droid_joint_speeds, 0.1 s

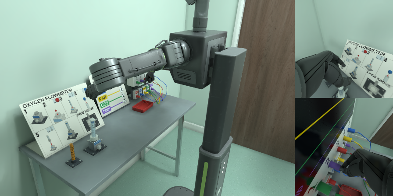R joints 36 35 -35 74 26 -75 122, 619 -330 158, 45 39 -81, 3 -91 -42, 0, tips 4 42 102, 15 40 104, 5 38 53, -8 34 48, -18 34 44. L joints 69 87 -95 142 14 -75 152, 433 329 312, 58 -27 -77, -42 -91 0, 21, tips 13 -16 104, 13 -63 106, 5 -36 62, -8 -34 55, -18 -33 50. Torso joints 886. Base. Camera -387 964 736, 55 -73 -40, -79 -61 1

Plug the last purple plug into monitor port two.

[0.08, -0.06, -0.01, -0.13, 0.00, 0.02, -0.05, 1.00, 0.000, 0.000, 0.000, 0.000, 0.000, 0.000, 0.000, 0.000, 0.000, 0.004, 0.006, -0.009, -0.004, 0.010, -0.010, 0.00, -0.02, 0.00, -0.02, 0.01, 0.00, 0.00, 0.74, 0.000, 0.000, 0.000, 0.000, 0.000, 0.000, 0.000, 0.000, 0.000, 0.000, 0.000, 0.000, 0.000, 0.000, 0.000, 0.000, 0.000, 0.000, 0.00]
